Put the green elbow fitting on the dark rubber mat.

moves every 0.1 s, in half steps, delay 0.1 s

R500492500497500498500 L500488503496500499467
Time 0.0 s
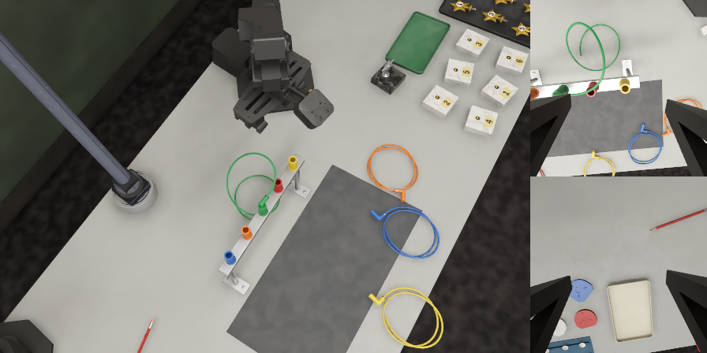C565 R386702232499600501563500578066 L490697370500600502563499577066

L497494498496508499500
L493502487496518499500
L485514471496540499500
L477528455497564500500
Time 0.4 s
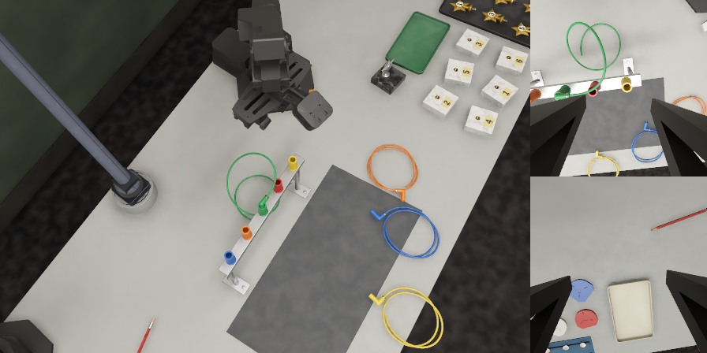C565 R386702232499600501563500577066 L490697369500600501567499574041

L471538445497584500500
L471540443496596499500
L469538441494600501500
L471536443494600501500
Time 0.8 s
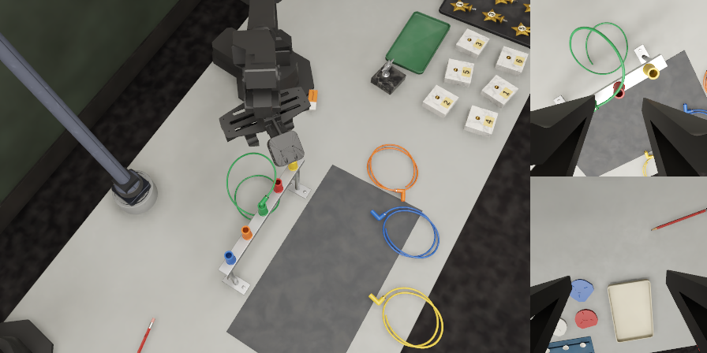C565 R386702232499600501563500577066 L486705361501600501593499536033

L472536441494600501500
L472536441494600501500
L472542444494598501500
L475550451494592501500
